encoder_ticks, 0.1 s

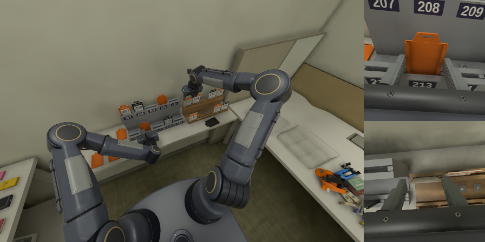R joints 32 33 38 85 -49 51 18, 595 -311 166, 40 1 -92, 1 -100 0, 57. L joints 1 71 34 119 24 -91 131, 528 9 68, 95 1 -31, 1 -100 0, 60. Torso joints 497. Base. Camera 43 -31 685, 58 -24 -78, -39 -92 0
2418,2424,2485,3015,1486,2629,2257,57,2057,2856,2439,3399,2323,1008,3540,60,497,0,0,2048

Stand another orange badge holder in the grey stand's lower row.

2418,2427,2483,3017,1483,2624,2257,57,2057,2869,2431,3395,2313,1004,3546,54,497,0,0,2048
